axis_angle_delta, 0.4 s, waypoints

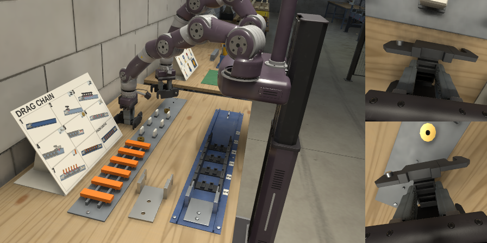R 460 -243 83, 0 0 -100, 77 64 0, 35. L 548 12 16, 0 0 -100, 0 100 0, 35. Base. Camera 15 1208 656, 20 -88 -44, -96 -26 7

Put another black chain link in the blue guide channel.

right position: 0.0 0.0 0.1; gripper: 2.5
left position: -1.3 0.3 3.0; rotation: -0.27 0.45 0.85 0.5; gripper: 0.0
base: 0.0 0.0 0.0
